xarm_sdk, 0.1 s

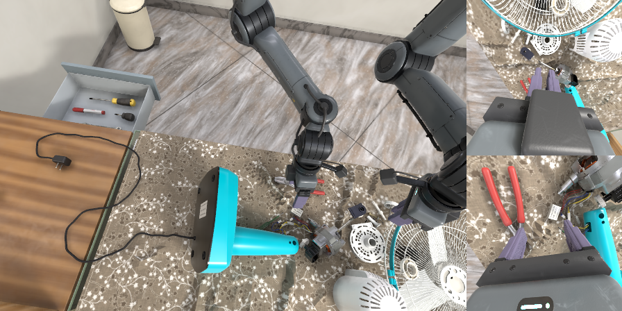R 310 14 814, 30 9 -95, 95 0 30, 75. L 388 200 972, 11 14 -98, 84 -54 2, 14. Base. Camera 506 -211 1476, -41 3 -91, -8 99 7
right.set_servo_cartesian([309.5, 14.5, 814.0, 162.3, -4.8, 91.6])
right.set_gripper_position(682)
left.set_servo_cartesian([388.1, 200.0, 972.1, 178.7, -10.1, 57.6])
left.set_gripper_position(127)
base.move(0.0, 0.0, 0.0)

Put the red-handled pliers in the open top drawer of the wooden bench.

right.set_servo_cartesian([286.0, 27.2, 820.2, 171.1, -2.7, 89.0])
right.set_gripper_position(697)
left.set_servo_cartesian([388.2, 200.2, 972.1, 178.7, -10.1, 57.6])
base.move(0.1, 0.0, 0.0)
